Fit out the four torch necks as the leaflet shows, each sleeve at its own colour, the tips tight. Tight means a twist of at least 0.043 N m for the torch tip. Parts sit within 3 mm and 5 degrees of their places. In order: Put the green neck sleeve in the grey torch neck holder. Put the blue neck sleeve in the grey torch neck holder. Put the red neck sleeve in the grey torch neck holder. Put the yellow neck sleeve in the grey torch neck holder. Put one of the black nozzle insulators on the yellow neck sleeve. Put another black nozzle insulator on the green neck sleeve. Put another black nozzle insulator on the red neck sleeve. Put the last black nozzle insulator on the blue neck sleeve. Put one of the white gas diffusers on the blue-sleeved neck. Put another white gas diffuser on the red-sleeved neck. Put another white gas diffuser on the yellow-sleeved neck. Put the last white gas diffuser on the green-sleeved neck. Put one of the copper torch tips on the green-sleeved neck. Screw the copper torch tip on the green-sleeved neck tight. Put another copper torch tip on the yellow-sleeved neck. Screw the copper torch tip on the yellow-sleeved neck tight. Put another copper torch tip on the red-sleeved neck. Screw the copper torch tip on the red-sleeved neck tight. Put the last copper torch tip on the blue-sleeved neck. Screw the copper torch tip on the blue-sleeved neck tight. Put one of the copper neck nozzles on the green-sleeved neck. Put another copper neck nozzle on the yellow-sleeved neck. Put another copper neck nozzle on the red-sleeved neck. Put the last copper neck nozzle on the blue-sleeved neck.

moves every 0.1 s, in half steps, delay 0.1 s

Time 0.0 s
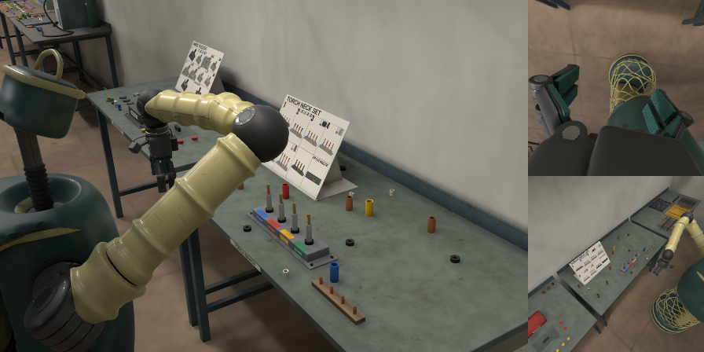C526 R421675610500600500532500405112e493606515

hold
B500500502
B500500507
B500500514
B500500521
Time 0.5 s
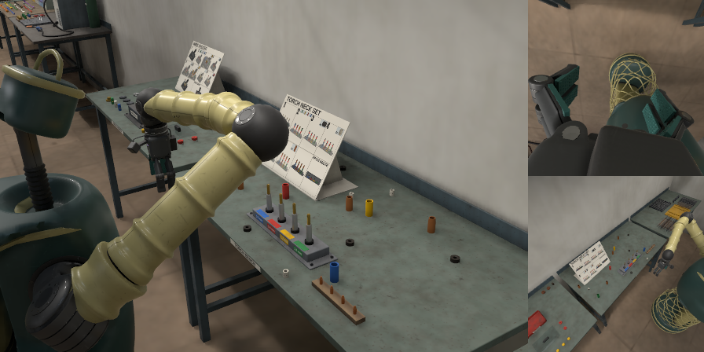C526 R419675611500600500533500406112e493606516

R498500501 B500500527
R498500501 B500500534
B500500541
B500500546
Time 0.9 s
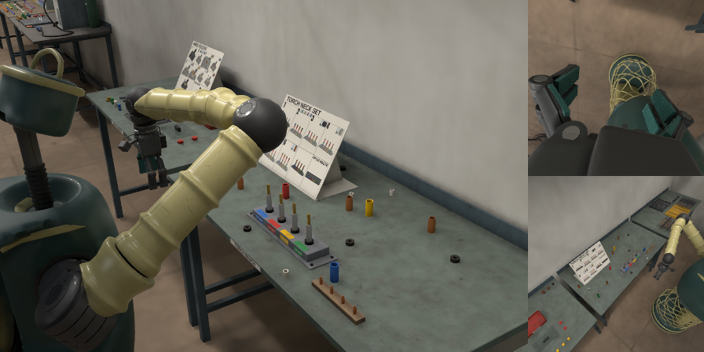C526 R410675616500600500542500409112e493606527

B500500552
R498500501 B500500557
B500500562
B500500567
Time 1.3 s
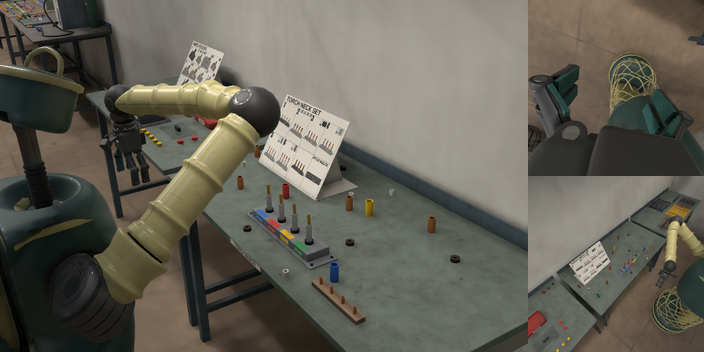C526 R393675623500600500556500417112e490606548

B500500570
B500500573
B500500577
B500500579
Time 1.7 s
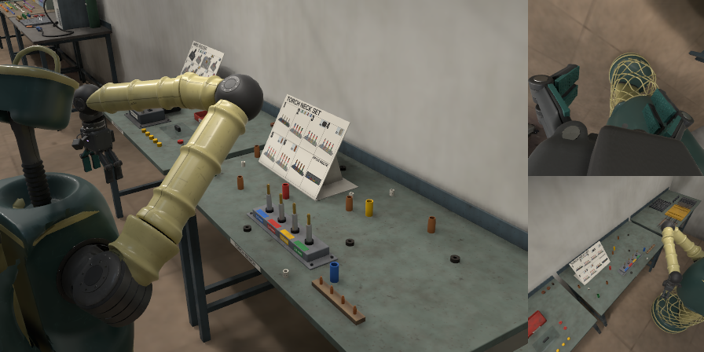C526 R369675628500600500573500432112e480606575

R498500501 B500500581
B500500582
B500500583
B500500583
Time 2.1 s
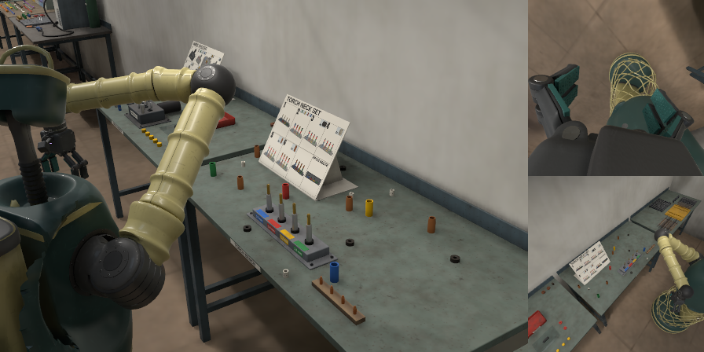C526 R342675627500600500588500452112e462606603

B500500582
B500500581
B500500579
B500500576
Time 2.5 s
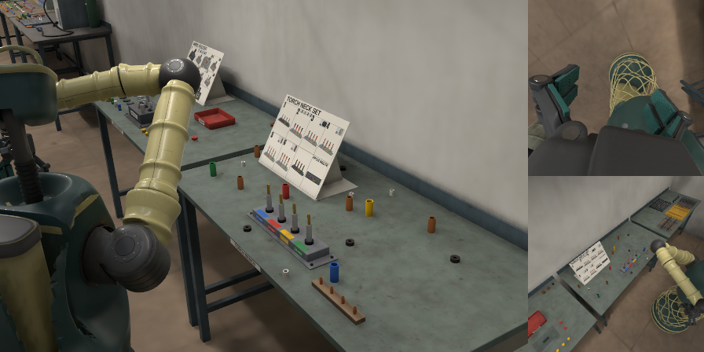C526 R315675619500600500597500476112e437606626

B500500574
B500500571
B500500567
B500500562
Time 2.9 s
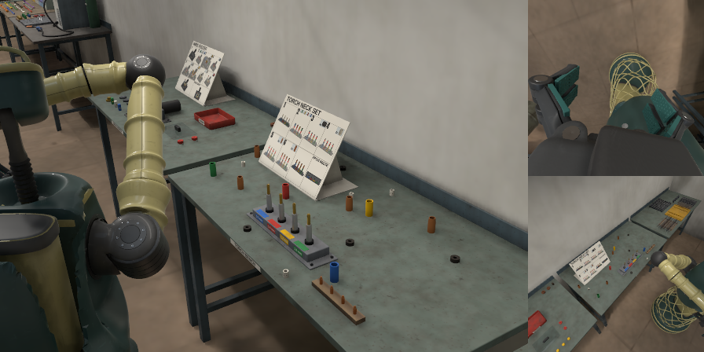C526 R294675606500600500600500498112e411606641

B500500557
B500500552
B500500547
B500500541
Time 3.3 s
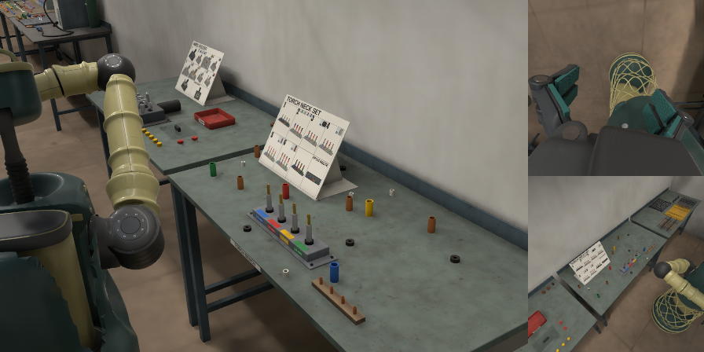C526 R280675593500600500599500515112e388606648

R503500501 B500500535
B500500528
B500500521
B500500514
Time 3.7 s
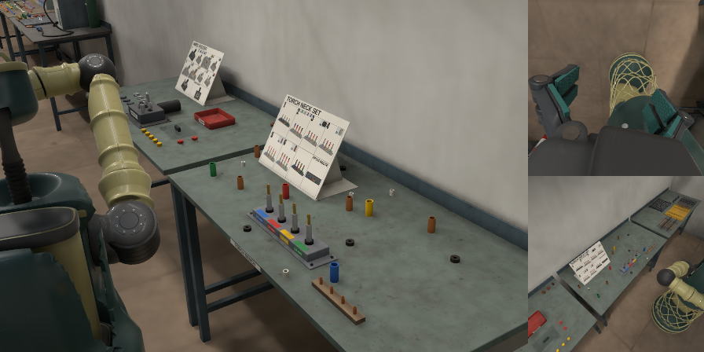C526 R273675585500600500597500525112e374606650

B500500507
B503500502
B510500500
B520500500
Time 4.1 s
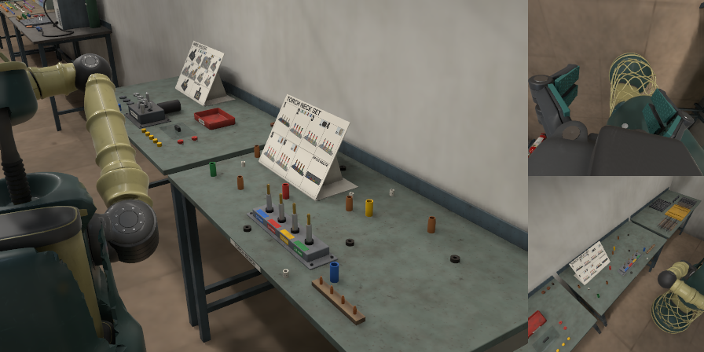C526 R271675584500600500596500527112e370606651

B531500500
B540500499
R500500504 B548500499
B555500500
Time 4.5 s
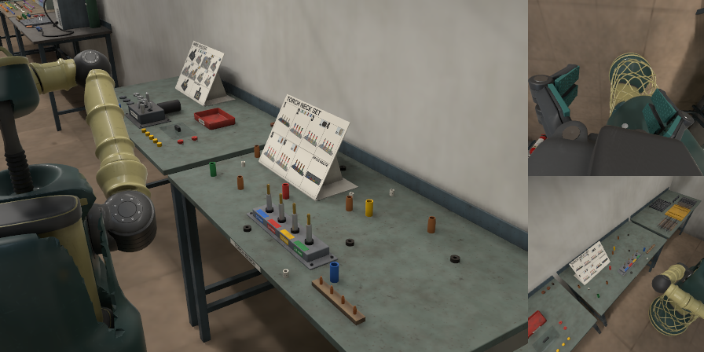C526 R267675598500600500596500527112e366606663

B561500500
B564500500
B565500500
B565500500
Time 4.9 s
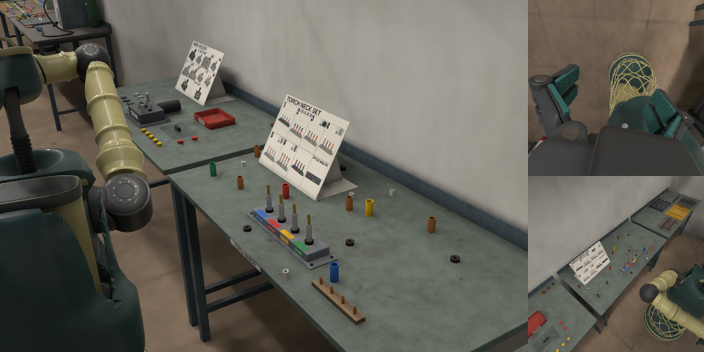C526 R260675625500600500596500527112e360606689

B563500500
B558500500
B551500500
B543500500
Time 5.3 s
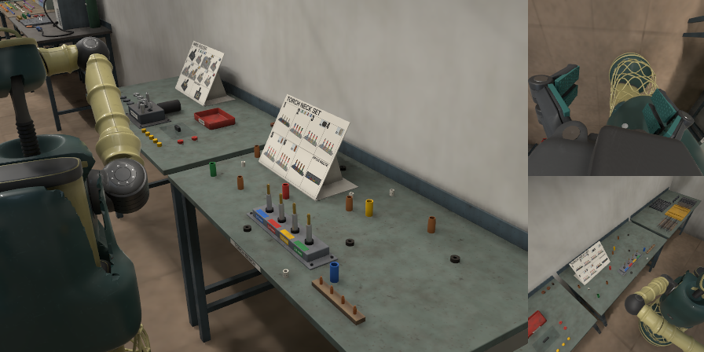C526 R253675651500600500596500527112e352606715

B535500500
B525500500
B514500500
B505500499
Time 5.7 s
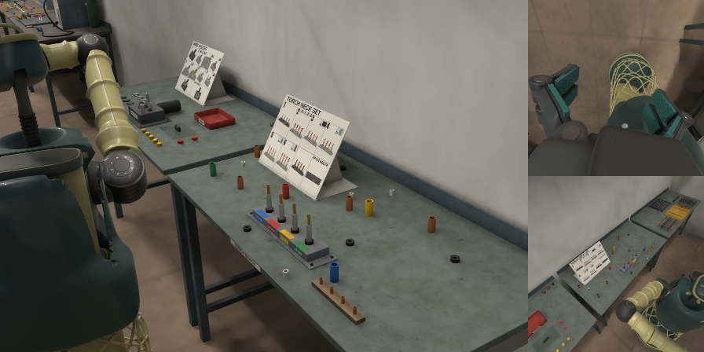C526 R249676664500600499596500527112e348606730

B502500492
B504500482
B507500471
B510500462
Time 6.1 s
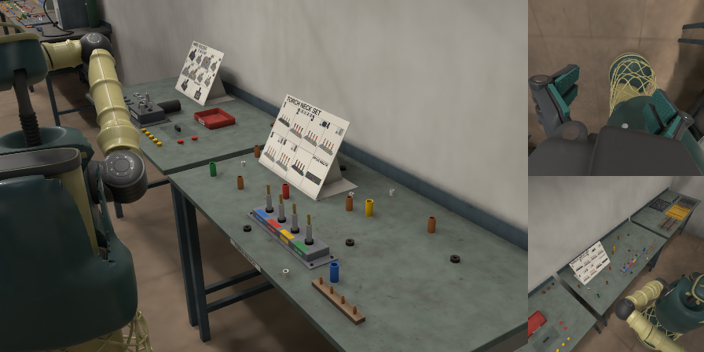C526 R251675669500600500597500523112e351606732

B513500453
R502500499 B515499445
B517499437
R503498501 B519499433
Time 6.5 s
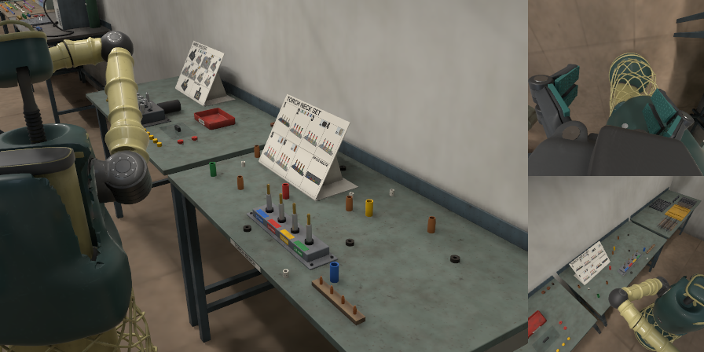C526 R262675687500600500600500508112e368606735

B520499428
R500500500 B521498424
B522498422
B523498423
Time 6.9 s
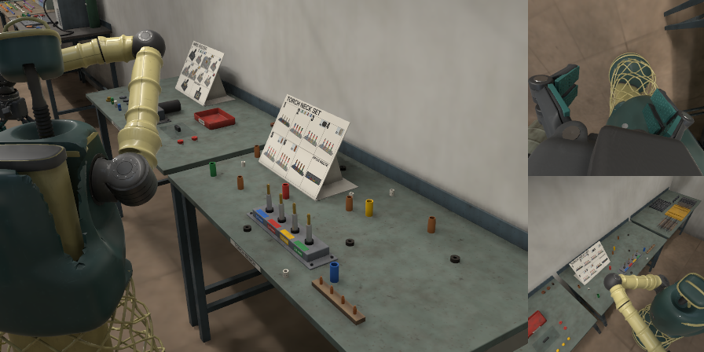C526 R282675712500600500599500485112e396606733

R500500500 B522498423
B521498425
B521498429
B519499433
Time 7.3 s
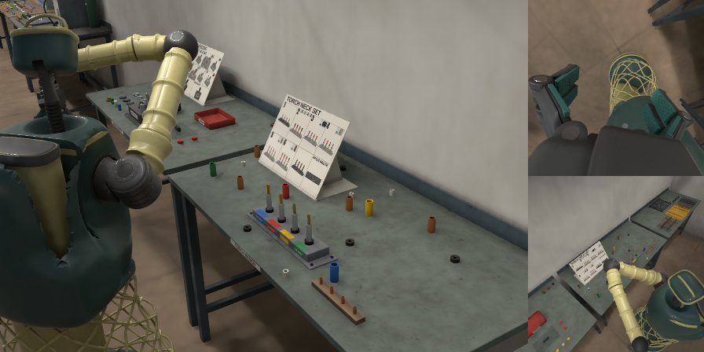C526 R309675731500600500593500463112e425606725

B517499439
B516499445
B513499453
R498500501 B511499462
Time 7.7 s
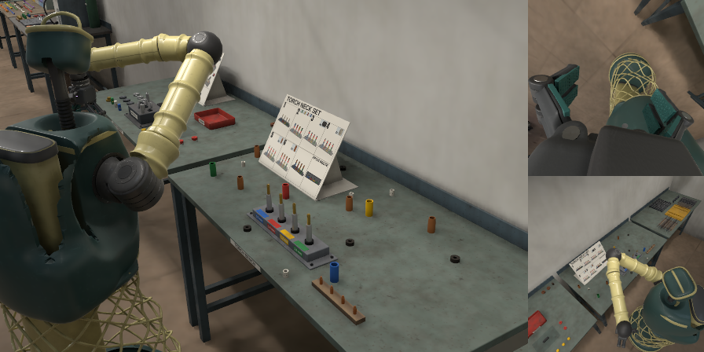C526 R332675741500600500584500446112e446606714

B508499472
B505500482
R497500499 B502500491
hold
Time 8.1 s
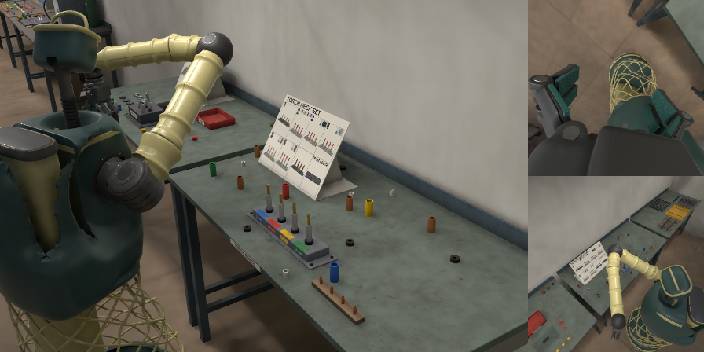C526 R342675745500600500580500440112e455606707

hold
R498500501
hold
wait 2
R500496500
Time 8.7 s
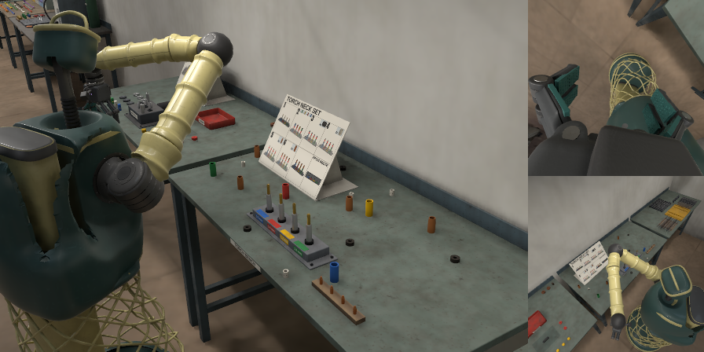C526 R342675744500600500580500440112e455606707

R500490500e500490500
R500480500e500478500
R499472498e500470500
R499464498e500466500
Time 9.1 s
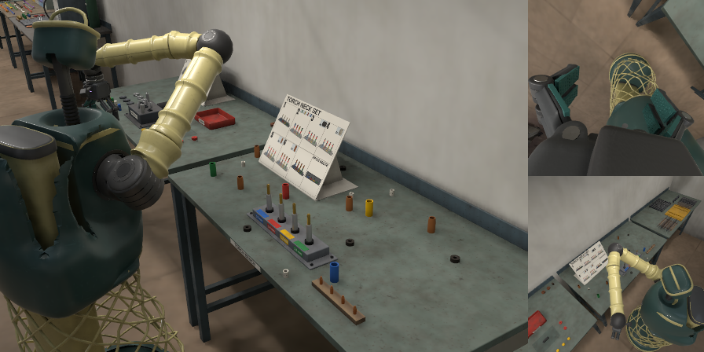C526 R342672745500600500580500440112e455603707

R500456500e500460500
R500450500e499456498
R498452501e499458498
R500460500e500462500
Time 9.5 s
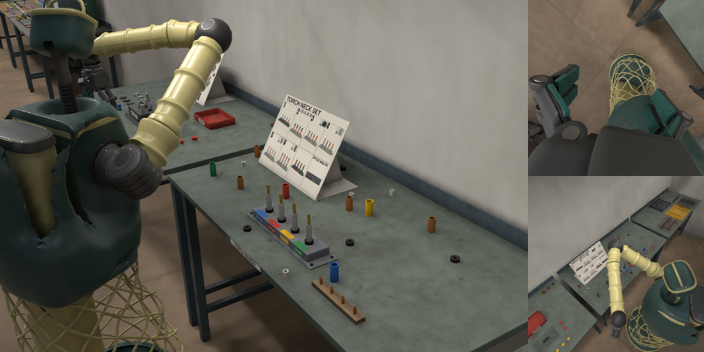C526 R342662744500600500580500440112e455595707

R500462500e500462500
R500464500e500462500
R499462498e500462500
R499462498e500462500
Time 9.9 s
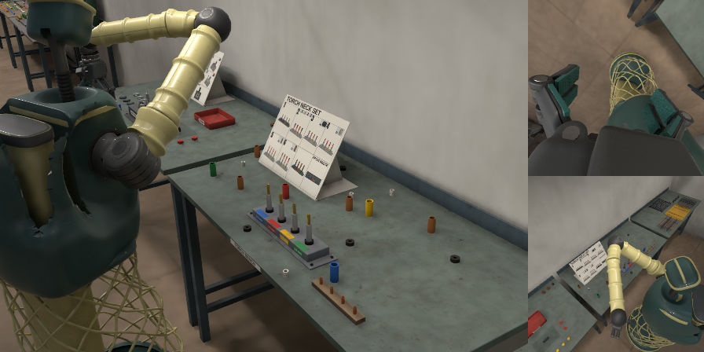C526 R342653744500600500580500440112e455586706

R500464500e500462500
R500464500e501462502
R500460500e501460502
R498458501e500458500
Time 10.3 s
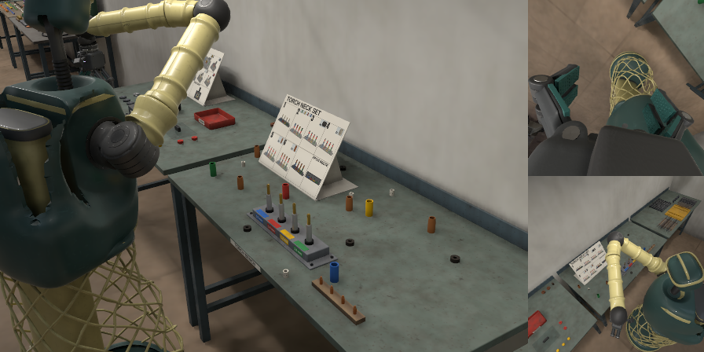C526 R342645744500600500580500440112e455578707

R498460501e500460500
R500458500e500460500
R500460500e500460500
R500460500e500460500
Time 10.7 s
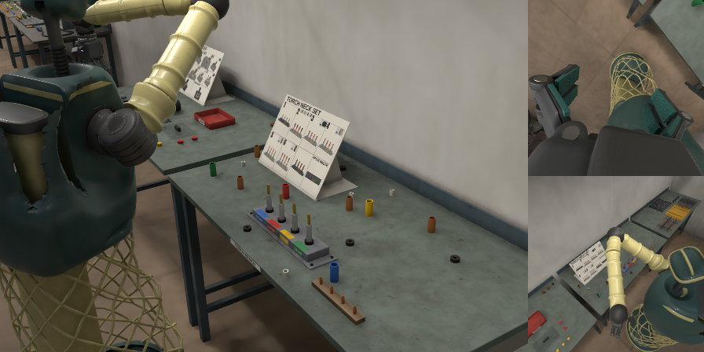C526 R342635745500600500580500440112e455568707

R500458500e500458500
R500458500e500456500
R500458500e500456500
R499456498e500458500
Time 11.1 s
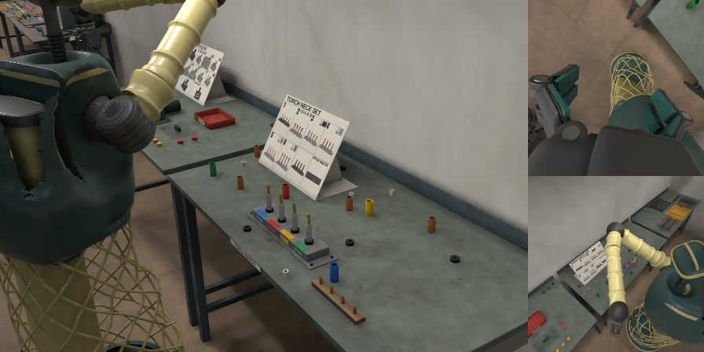C526 R342626745500600500580500440112e455559707

R499456498e500458500
R500460500e500458500
R500460500e500458500
R500458500e500458500
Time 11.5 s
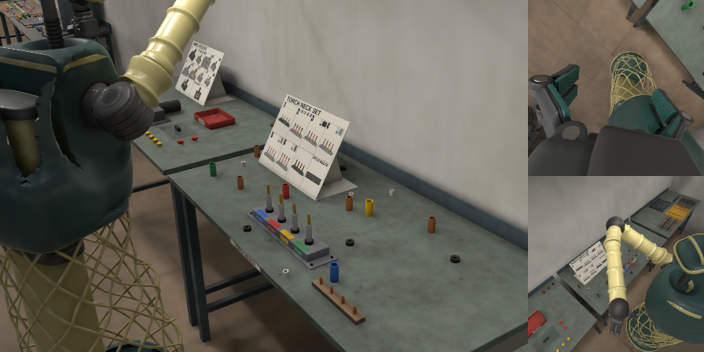C526 R342617744500600500580500440112e455550707

R500460500e500460500
R498468501e499464503
R498478501e500470504
R500486500
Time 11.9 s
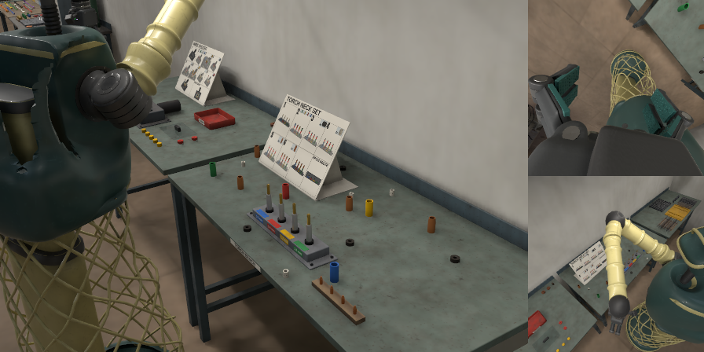C526 R342609744500600500580500440112e455541707

hold
hold
hold
hold
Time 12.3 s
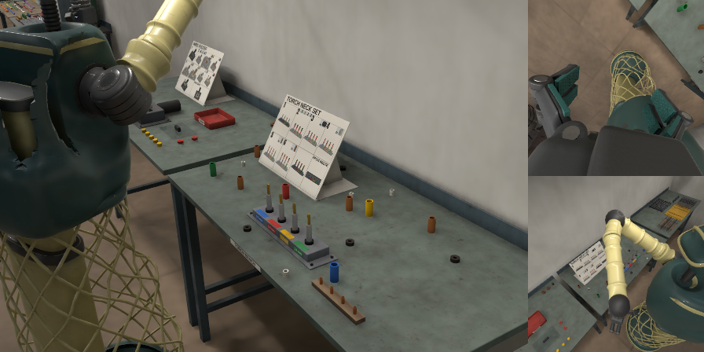C526 R342608744500600500580500440112e455539707

R500500500
R511508502500502500500
R525520504500504500493
R539532507500504500500
R550540509500506500488
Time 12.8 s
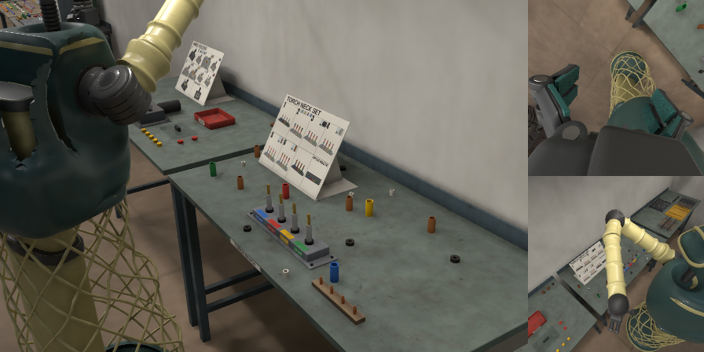C526 R344610745500600500579500439111e458540706

R566552512500508500500
R578562514500510500494
R581564512500512500500
R581564512500512500494
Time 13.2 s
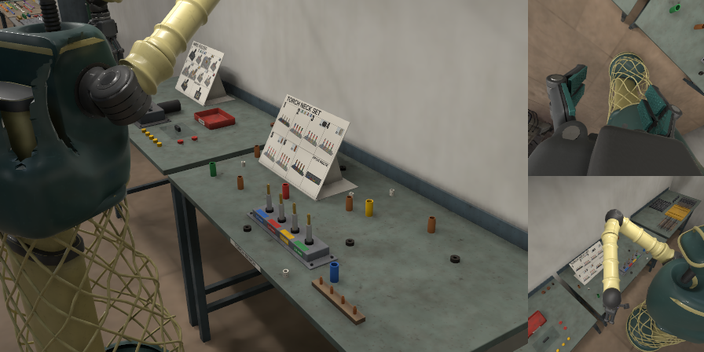C526 R358622748500600500575500434092e469546703

R580564513500510500500
R580564513499510498494
R581564512501510497500
R581566512502510499495
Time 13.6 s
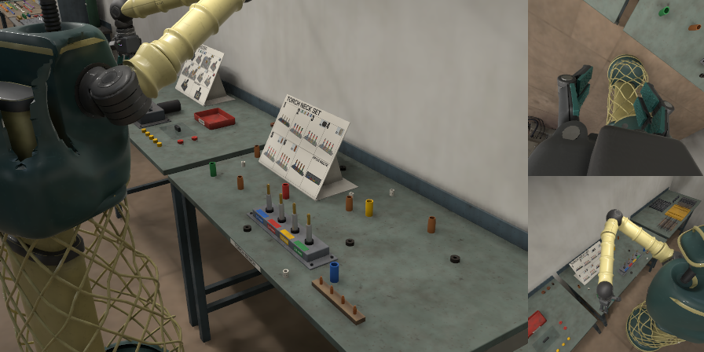C526 R377636751499600499569500428078e482555698

R581566512500510500500
R581566512499510498494
R580564513501512497500
R580564513502512499494
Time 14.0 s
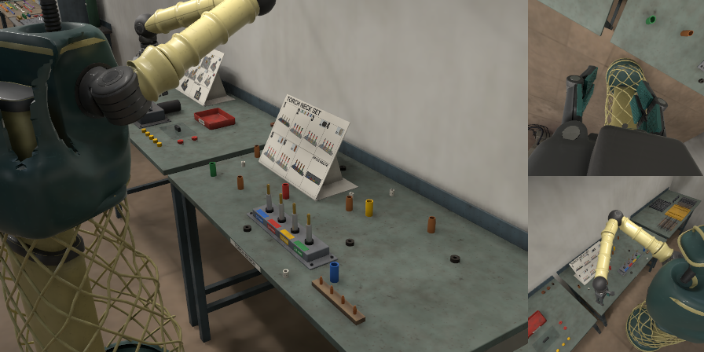C526 R395652754500600499564500423065e493564691

R580564513500510500500
R580566515500510500497
R580568515502510499500
R575572513501510497500
